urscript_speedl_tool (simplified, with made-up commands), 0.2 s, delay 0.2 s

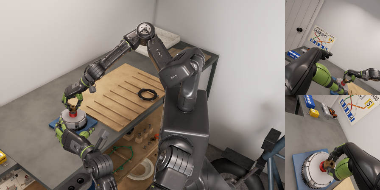R -249 986 1244, -4 100 4, -99 -3 -15, 19, tips 16 29 123, 24 62 125, 7 64 125, -10 43 56, -22 42 51. L -171 803 904, -5 24 97, 97 24 -1, 96, tips 15 12 123, 21 -106 124, 4 -106 125, -13 -107 122, -28 -104 102. Base. Camera 1107, 5 58 81, 100 -9 0

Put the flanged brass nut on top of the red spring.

right: speedl(in_tool([0.003, 0.002, 0.027, -0.05, -0.01, 0.00]), a=5)
right: rq_move(245)
right: set_thumb([0.000, 0.000, 0.000])
right: set_index([0.000, 0.000, 0.000])
right: set_middle([0.000, 0.000, 0.000])
right: set_ring([0.000, 0.000, 0.000])
right: set_little([0.000, 0.000, 0.000])
left: speedl(in_tool([0.000, 0.000, 0.000, 0.00, 0.00, 0.00]), a=5)
left: rq_move(0)
left: set_thumb([0.000, 0.000, 0.000])
left: set_index([0.000, 0.000, 0.000])
left: set_middle([0.000, 0.000, 0.000])
left: set_ring([0.000, 0.000, 0.000])
left: set_little([0.000, 0.000, 0.000])
set_base([0.000, 0.000, 0.00])
